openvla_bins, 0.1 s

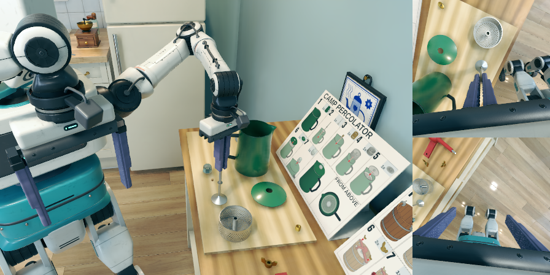R -201 100 514, -1 83 56, -78 34 -52, 128. L 44 81 895, -1 83 56, -78 34 -52, 7. Camera 725, 1 -83 -56

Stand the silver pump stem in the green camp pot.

128 128 128 128 128 128 255 129 120 124 128 128 128 0
